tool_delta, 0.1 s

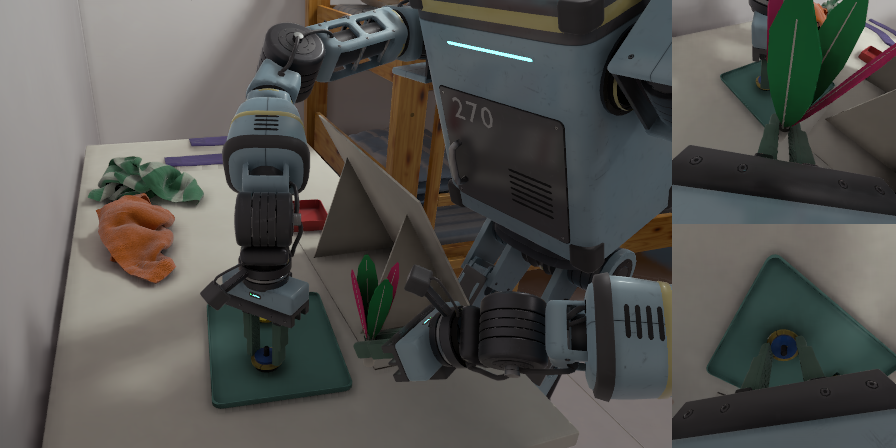R -80 518 638, -1 100 0, -89 -1 47, 32. L 62 464 588, -67 53 53, 62 -1 79, 13. Base. Camera 549, 2 44 90, 100 -4 0

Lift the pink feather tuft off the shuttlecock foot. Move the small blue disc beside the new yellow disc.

R499500499500500500497 L500500500500500500487 B500500500
